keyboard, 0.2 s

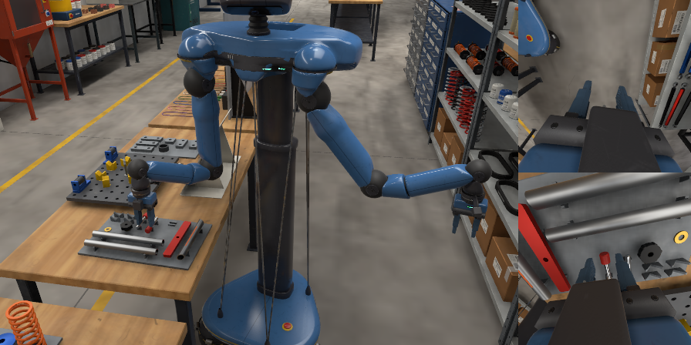R -444 954 1366, -2 100 -2, -97 -1 22, 39. L 667 881 1186, 1 100 0, 91 -1 -42, 47. Base. Camera 1028, -1 48 88, 100 2 0

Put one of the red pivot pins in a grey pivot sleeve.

R> f4
